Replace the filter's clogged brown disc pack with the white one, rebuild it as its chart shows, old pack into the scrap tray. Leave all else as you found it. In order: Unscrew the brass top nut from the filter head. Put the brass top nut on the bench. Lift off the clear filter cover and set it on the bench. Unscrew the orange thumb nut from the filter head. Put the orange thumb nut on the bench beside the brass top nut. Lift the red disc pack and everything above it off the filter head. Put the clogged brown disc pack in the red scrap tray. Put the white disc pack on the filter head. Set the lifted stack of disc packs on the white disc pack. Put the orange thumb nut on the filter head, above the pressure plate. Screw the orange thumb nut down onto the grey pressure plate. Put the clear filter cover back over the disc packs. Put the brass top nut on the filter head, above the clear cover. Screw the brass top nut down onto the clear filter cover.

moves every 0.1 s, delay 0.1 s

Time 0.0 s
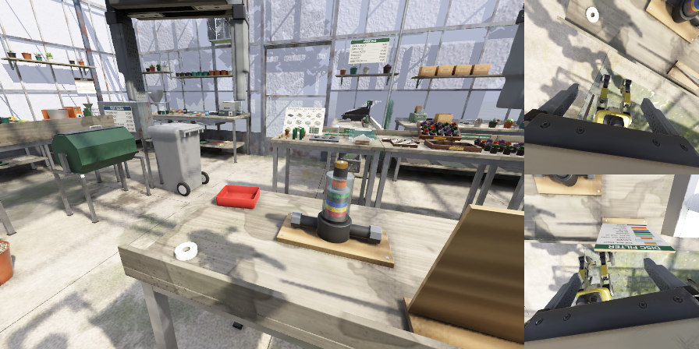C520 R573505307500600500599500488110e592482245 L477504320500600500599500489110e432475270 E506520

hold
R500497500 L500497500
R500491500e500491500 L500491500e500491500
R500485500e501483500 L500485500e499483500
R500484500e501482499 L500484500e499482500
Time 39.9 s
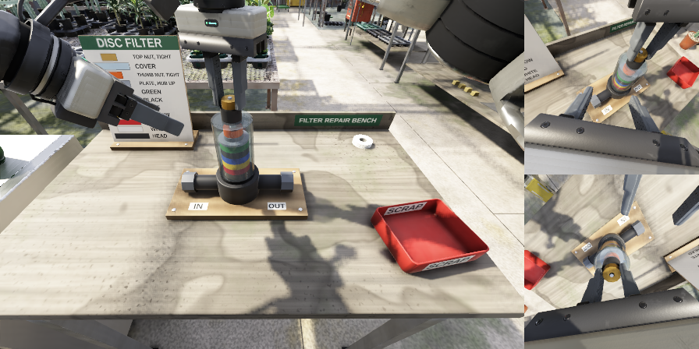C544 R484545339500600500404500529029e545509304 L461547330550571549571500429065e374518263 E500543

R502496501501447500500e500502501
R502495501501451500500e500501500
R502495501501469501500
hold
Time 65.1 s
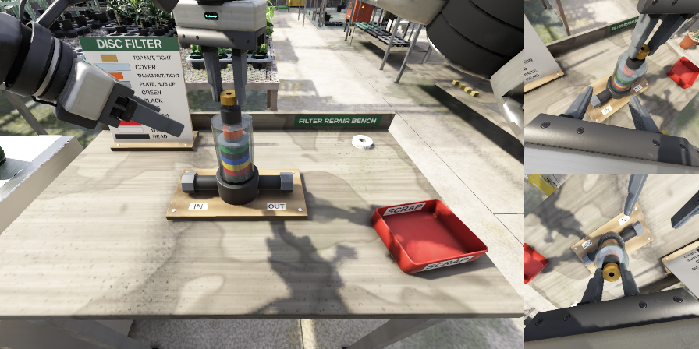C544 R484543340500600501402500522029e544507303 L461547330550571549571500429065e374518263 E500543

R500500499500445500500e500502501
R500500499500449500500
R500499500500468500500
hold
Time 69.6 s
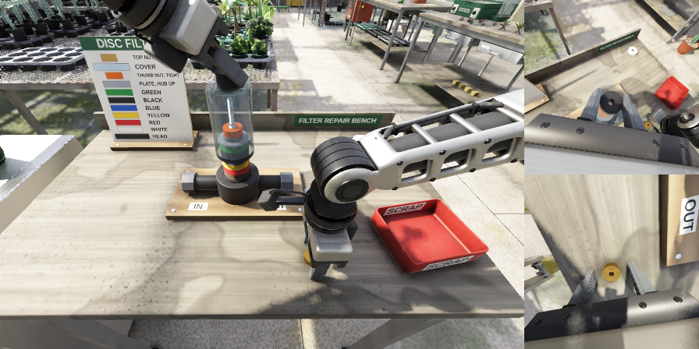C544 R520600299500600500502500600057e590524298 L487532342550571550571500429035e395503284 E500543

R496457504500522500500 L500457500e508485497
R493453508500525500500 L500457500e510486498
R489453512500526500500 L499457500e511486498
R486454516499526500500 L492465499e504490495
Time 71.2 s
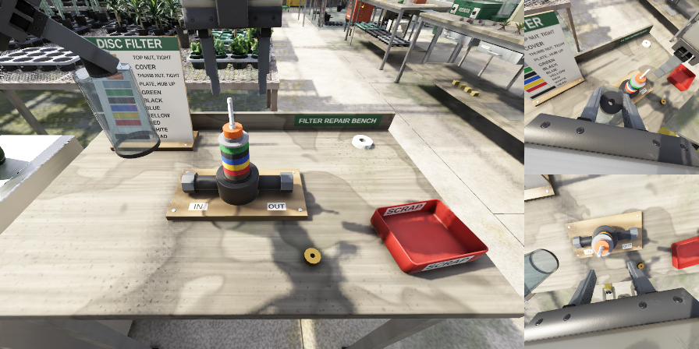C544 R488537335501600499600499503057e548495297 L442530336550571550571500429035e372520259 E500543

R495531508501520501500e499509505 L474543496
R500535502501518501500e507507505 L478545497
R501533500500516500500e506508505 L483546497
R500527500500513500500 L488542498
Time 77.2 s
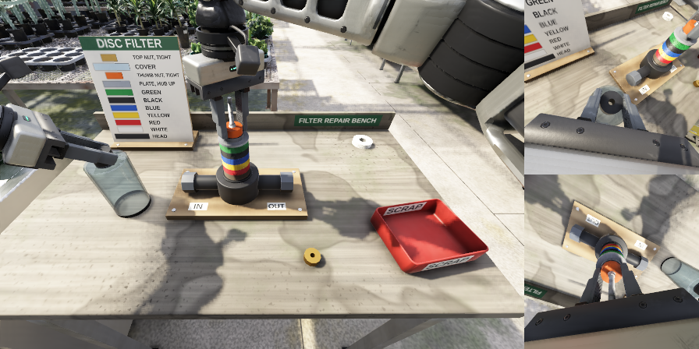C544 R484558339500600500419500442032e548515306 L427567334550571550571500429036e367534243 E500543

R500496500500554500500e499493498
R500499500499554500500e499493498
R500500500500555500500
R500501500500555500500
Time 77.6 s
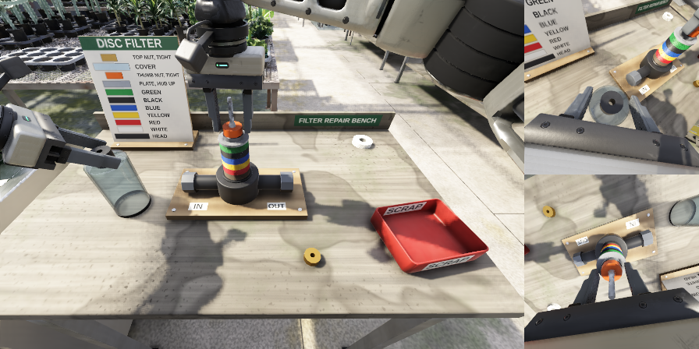C544 R484557340500600500402500520045e547513306 L427567334550571550571500429065e367534243 E500543

R500501500500555500500e498494499
R500500500500555500500 L499500499
R500500500500555500500 L492496492
R500501500499555500500e499494498 L483492483
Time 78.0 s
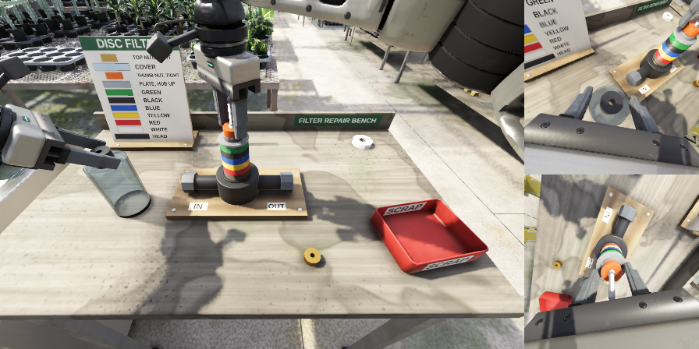C544 R484557339500600501449499586045e547511305 L426567334550571550571500429065e367534242 E500543

R500500500499554500500 L480486475
R500499500500554500500 L484482471500500500504
R500501500500555500500e499493497 L503481477
R500501500500555500500 L525482486500501500503
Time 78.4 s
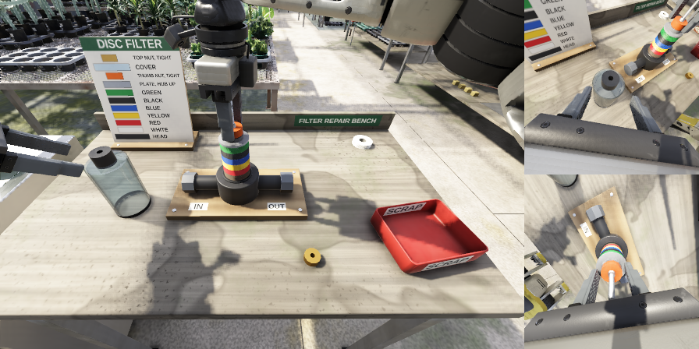C544 R484558340500600500530500595045e547509304 L419560323550571550571500430069e367537231 E500543

R500500500500555500500 L540487495
R500500500500555500500e499493497 L547492502
R500500500500555500500 L550497506
R500500500500554500500e499492496 L550501507500500500503
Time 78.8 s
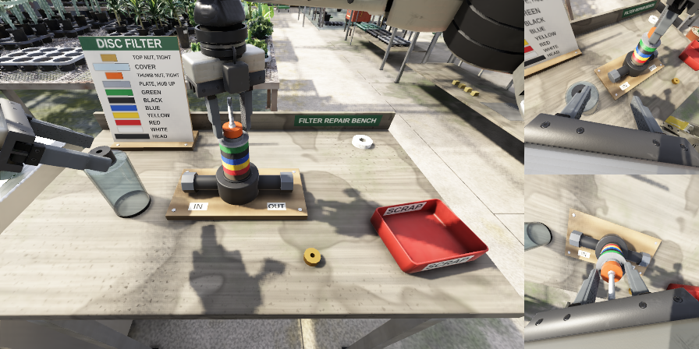C544 R484558340500600500591500541045e547506303 L437555321550571550570500429071e367535236 E500543

R500501500500554500500 L549507508
R500500500500555500500 L547513509
R500501500500555500500e498492496 L541521509e513490541
R500501500500555500500 L534528507
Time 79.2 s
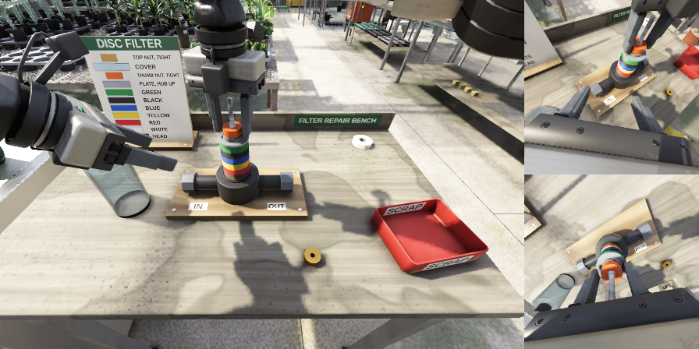C544 R484558339500600500592500460045e546503302 L458560325550571550570500429074e370529256 E500543

R500500499500555500500e497491495 L521527504
R500500500500554500500 L509523502
R500500500500554500500e496491494 L502513501
R500500500500547500479
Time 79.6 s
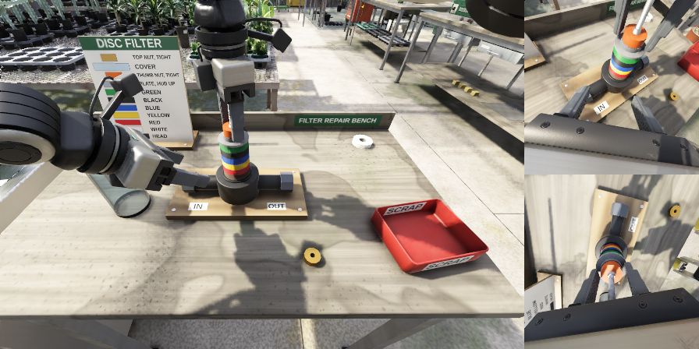C544 R484558339500600500532500405045e544499300 L467570326550571550570500429074e374529267 E500543

R500500500500509500500
R500499500500467501500
R500499500500448501500e504506505
R500499500500445500500
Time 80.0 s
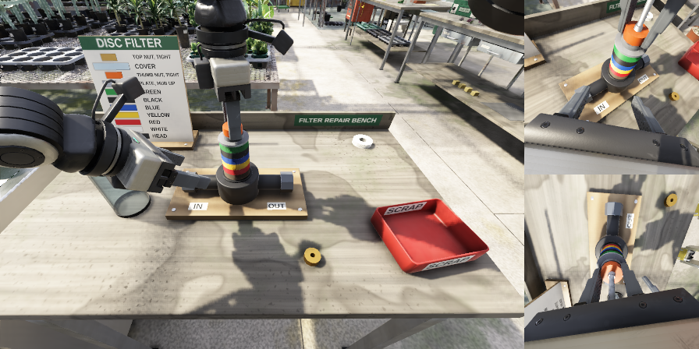C544 R484558339500600500538500407034e544499299 L466571326550571550570500429074e374529267 E500543

R500499500500445500500
R500499500500445500500e503507504
R500498500500445500500
R500498500500445500500
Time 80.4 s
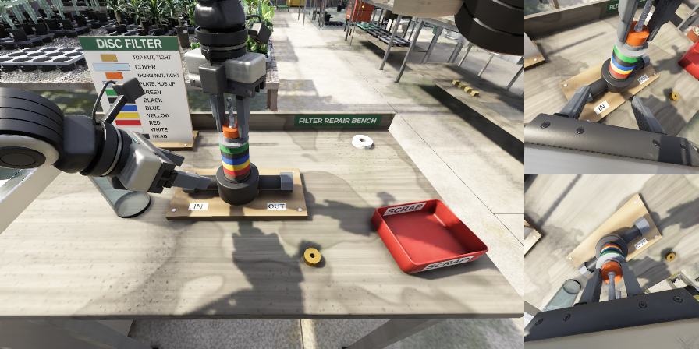C544 R484558339500600500594500466034e546502301 L466571326550571550570500429074e374529267 E500543

R500498500500445500500e502506502
R500498500500446500500
R500498500500446500500
R500497500500445500500e501505502
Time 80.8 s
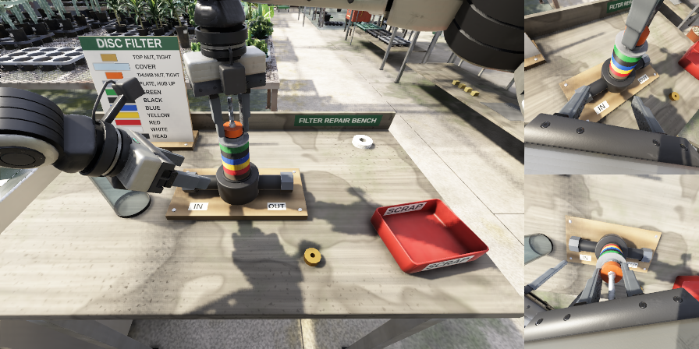C544 R484558339500600500588499547034e547506303 L466571326550571550570500429074e374529267 E500543

R500497500500445500500
R500497500500445500500e501505502
R500497500500445500500
R500497500500445500500e500505502
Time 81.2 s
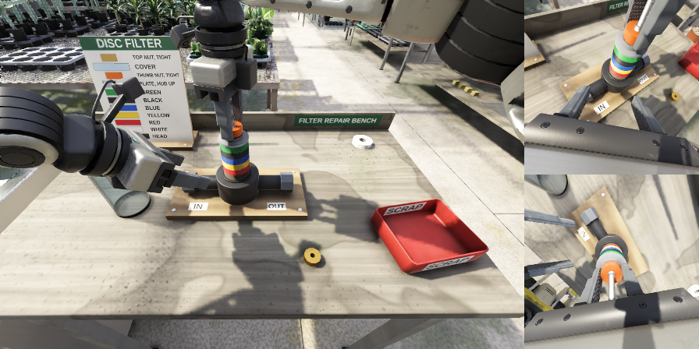C544 R484558339500600500524499597034e547509304 L466571326550571550570500429074e374529267 E500543

R500497500500445500500
R500496500500445500500e500502501
R500496500500445500500e500500500
R500496500500446500500
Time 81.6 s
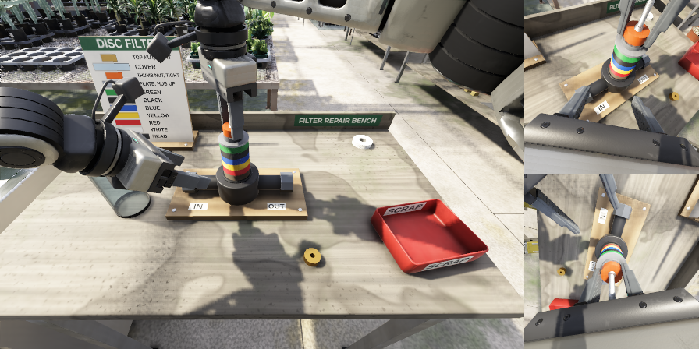C544 R484558339500600501444500583034e548511305 L466571326550571550570500429074e374529267 E500543

R500496500500446500500
R500496500500445500500
R500495500500445500500e499501500
R500495500500445500500e498499500
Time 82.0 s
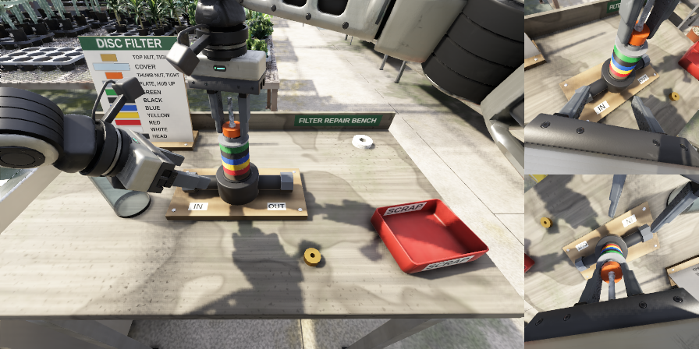C544 R484558339500600500401500514034e548514306 L466571326550571550570500429074e374529267 E500543

R500495500500445500500e498501500 L500500499
R500495500500449500500e498501500
R500495500500468500500
hold
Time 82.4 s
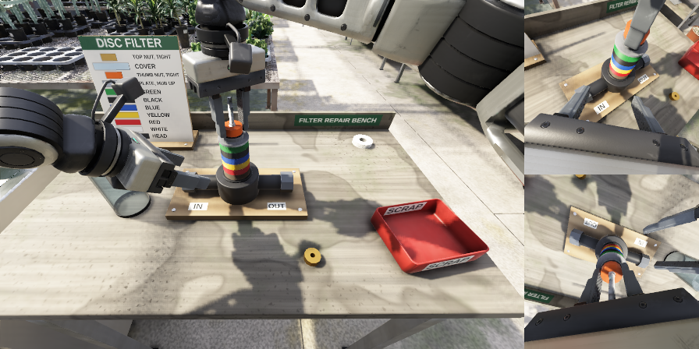C544 R484558339500600500419500441034e548515306 L466571326550571550570500429074e374529267 E500543

hold
hold
R500495500500500500500
hold
hold
R500500500500500500500
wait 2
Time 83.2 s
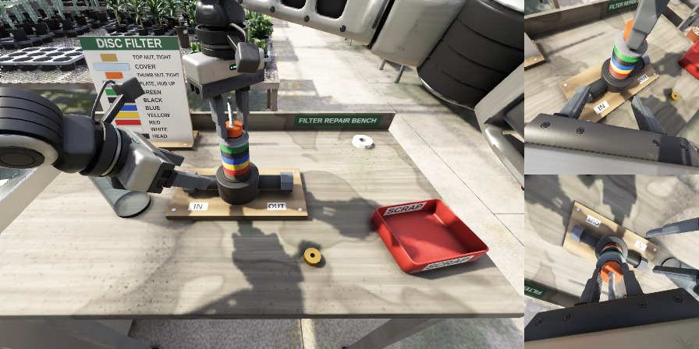C544 R484558339500600500422500437034e547515306 L466571326550571550570500429074e374529267 E500543

hold
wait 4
R500498500500524500511
R500496500500547500500
R500496500500554500500e500493498
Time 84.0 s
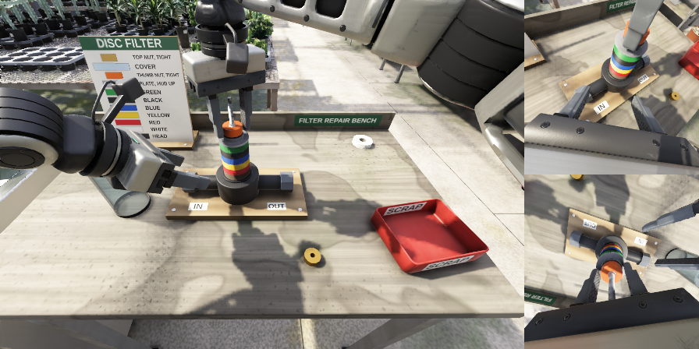C544 R484557339500600500409500459045e547515306 L466571326550571550570500429074e374529267 E500543

R500499500500555500500e500493498
R500500500500555500500
R500501500500555500500
R500501500500555500500e499494499
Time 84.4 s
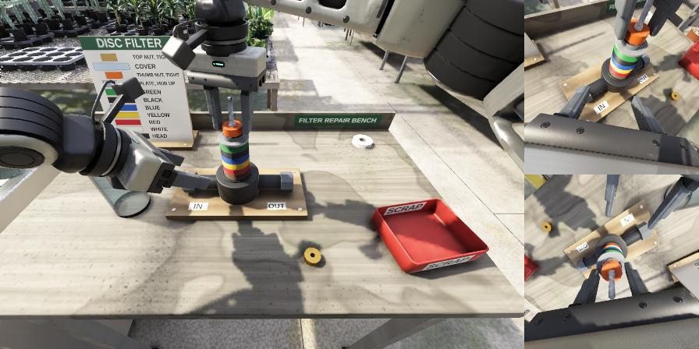C544 R484557339500600500408500540045e548513306 L466571326550571550570500429074e374529267 E500543

R500500500500555500500
R500500500500554500500
R500501500499554500500e499494498
R500500500499555500500
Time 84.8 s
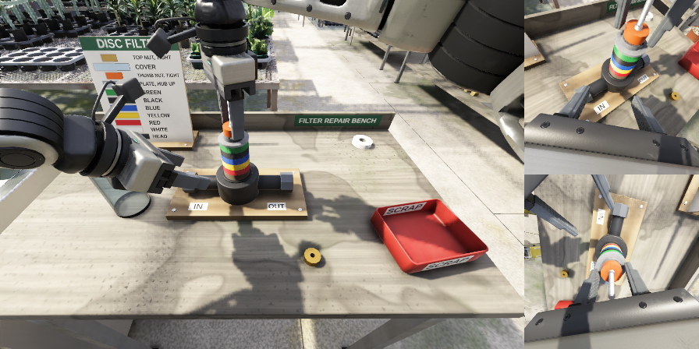C544 R484557339500600500468500595045e548511305 L466571326550571550570500429074e374529267 E500543

R500500500500555500500
R500500500500555500500e499493497
R500500500500555500500
R500500500500555500500
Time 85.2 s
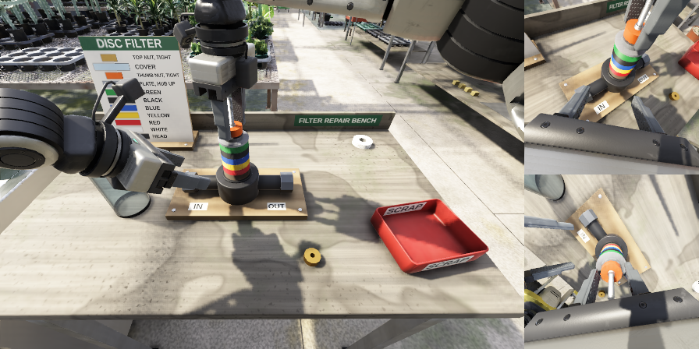C544 R484557340500600500549500587045e547508304 L466571326550571550570500429074e374529267 E500543

R500501500500555500500e498492497
R500501500499554500500
R500500499500554500500
R500500500500555500500e498493497
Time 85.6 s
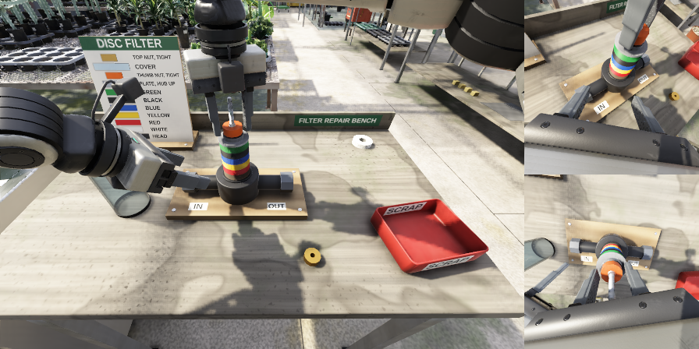C544 R484558340500600500598500522045e546505303 L466571326550571550570500429074e374529267 E500543

R500500500500555500500
R500500500500555500500e498492496
R500501500500555500500
R500500500500554500500e497491495
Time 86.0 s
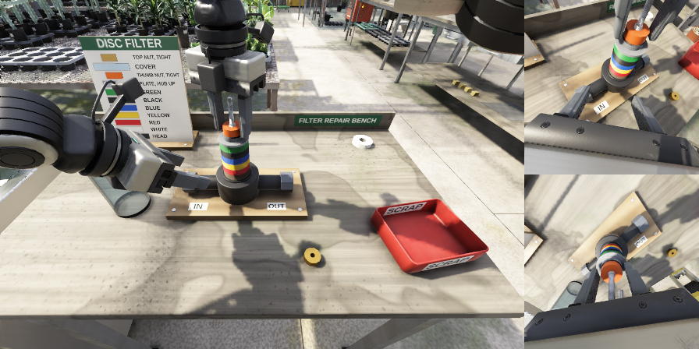C544 R484558340500600500581500442045e546502301 L466571326550571550570500429074e374529267 E500543

R500500500500554500500
R500500500500555500500
R500501500500547500479e497492495
R500500500500508500500
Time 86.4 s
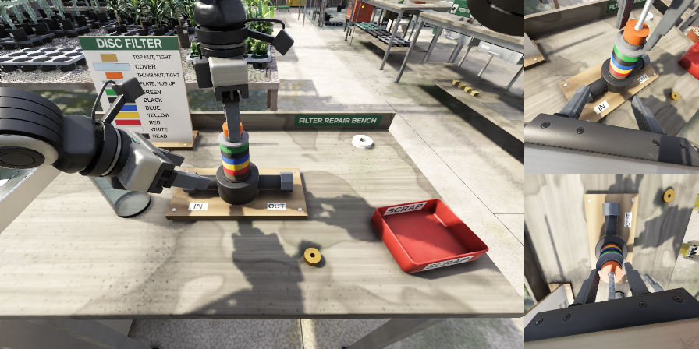C544 R484558339500600500513500401045e544499299 L466571326550571550570500429074e374529267 E500543

R500499500500467500500
R500499500500449500500e504507504
R500499500500445501500
R500498500500445501500
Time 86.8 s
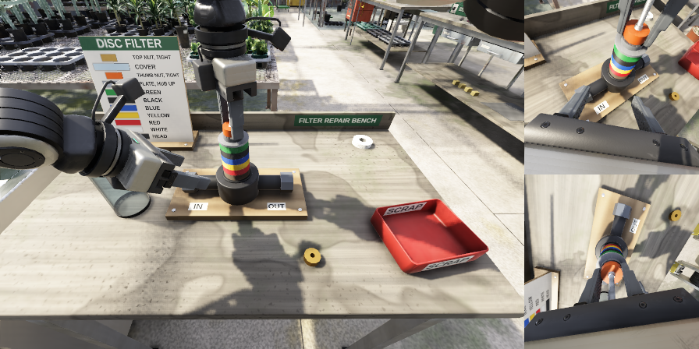C544 R484558339500600500556500417035e545500300 L466571326550571550570500429074e374529267 E500543

R500498500500445500500e502507503
R500498500500445500500
R500498500500445500500
R500498500500445500500e502506503
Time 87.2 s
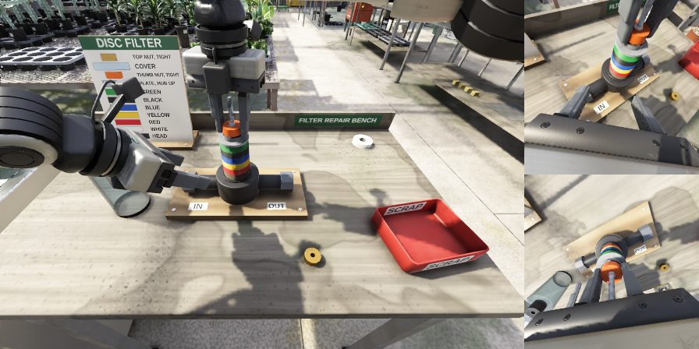C544 R484558339500600500599500487035e546504302 L466571326550571550570500429074e374529267 E500543

R500498500500446500500
R500497500500446500500e501504502
R500497500500445500500
R500497500500445500500
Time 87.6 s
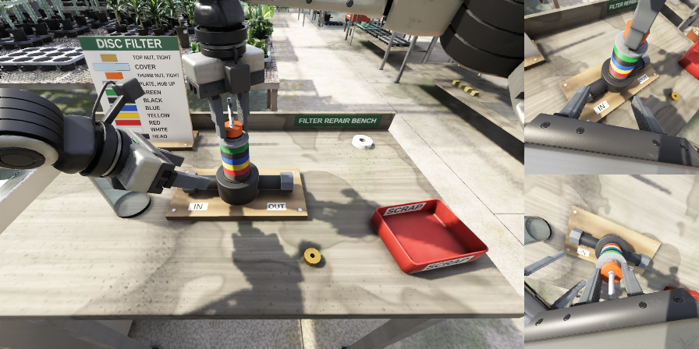C544 R484558339501600500576500564035e547507303 L466571326550571550570500429074e374529267 E500543

R500497500500445500500e500504501
R500497500500445500500
R500496500500445500500
R500496500500445500500e500503501
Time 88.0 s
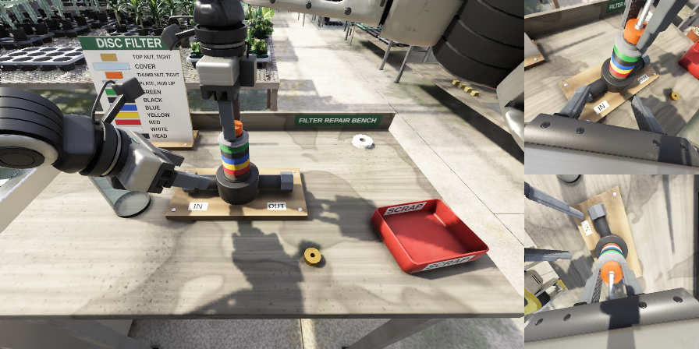C544 R484558339500600500503500600035e547510304 L466571326550571550570500429074e374529267 E500543

R500496500500445500500e500500500
R500496500500445500500e500502501
R500496500500445500500e500504501
R500496500500446500500e499503501
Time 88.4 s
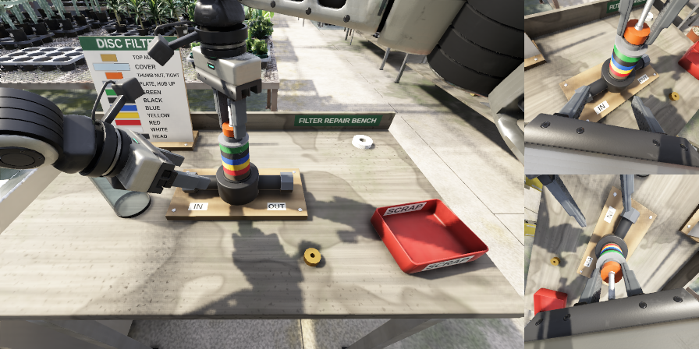C544 R484558339500600500428500569035e547512305 L466571326550571550570500429074e374529267 E500543

R500495500500446500500e499503501
R500495500500445500500e499503501
R500495500500445500500e499502500
R500495500500445500500e498501500
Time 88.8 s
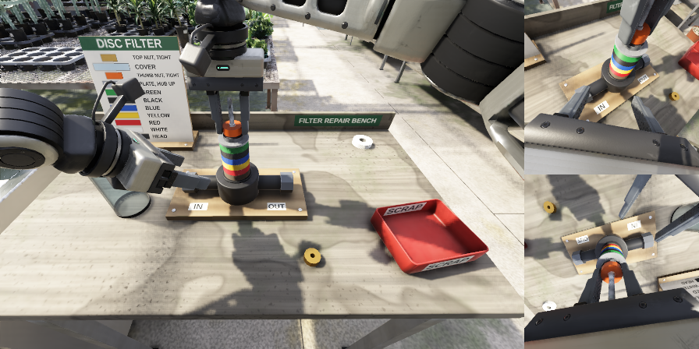C544 R484558339500600500400500493035e548514306 L466571326550571550570500429074e374529267 E500543

R500495500500449500500e499501500
R500495500500468500500
hold
R500495500500498500500
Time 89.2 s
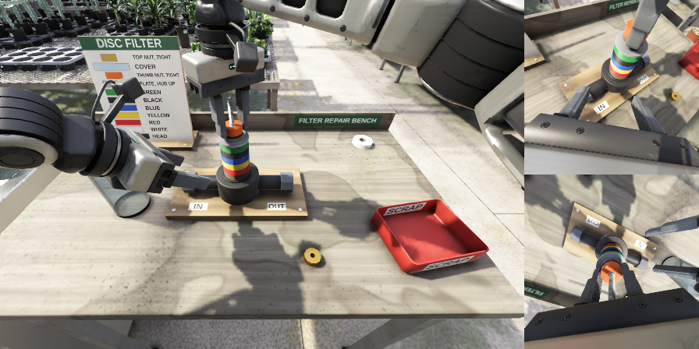C544 R484558339500600500421500438035e548515306 L466571326550571550570500429074e374529267 E500543

hold
hold
R500500500
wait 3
R500497500500524500510
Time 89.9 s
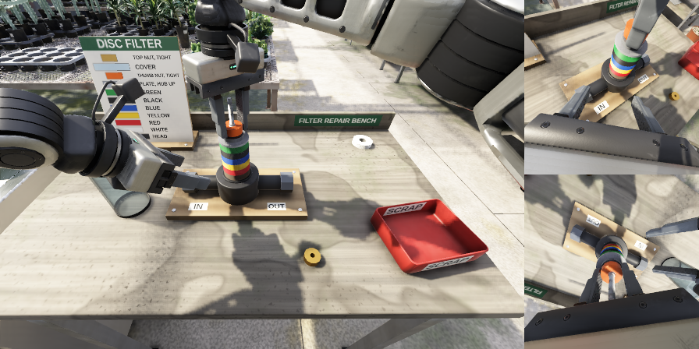C544 R484558339500600500422500437035e547516306 L466571326550571550570500429074e374529267 E500543

R500496500500547500500
R500497500500554500500e500494498
R500500500500555500500
R500501500500555500500
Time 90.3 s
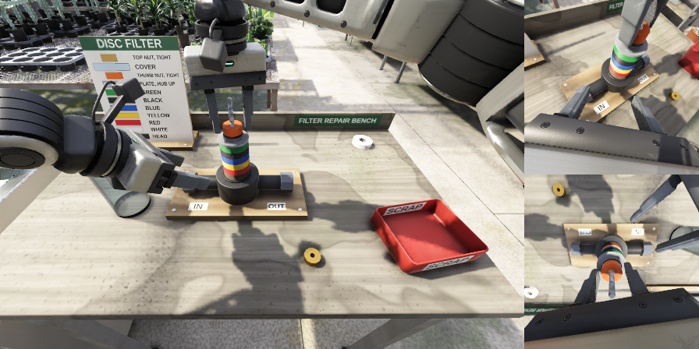C544 R484556340500600500401500488045e547514306 L466571326550571550570500429074e374529267 E500543

R500501500500555500500e500494498
R500500500500555500500
R500500499500554500500
R500500500499554500500e499494498
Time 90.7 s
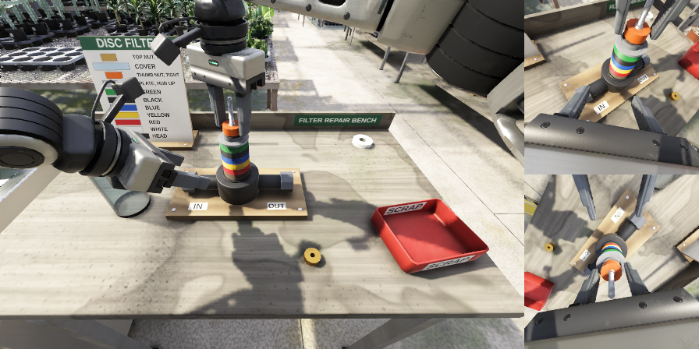C544 R484556340500600501425499566045e547512305 L466571326550571550570500429074e374529267 E500543

R500500500499555500500
R500500500500555500500
R500501500500555500500e500494498
R500500500500555500500
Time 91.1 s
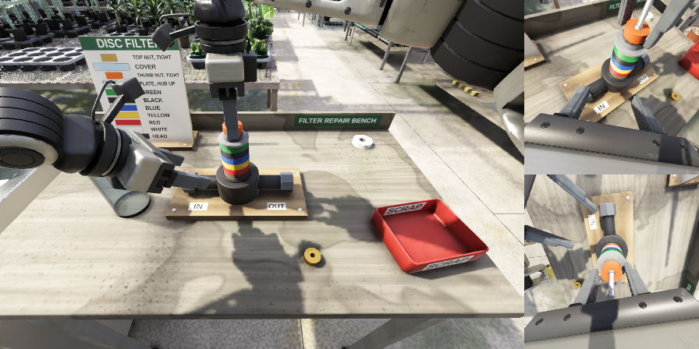C544 R484557339500600500499500600045e547510305 L466571326550571550570500429074e374529267 E500543

R500500500500555500500
R500501500500554500500e499493497
R500501500500554500500
R500500499500555500500
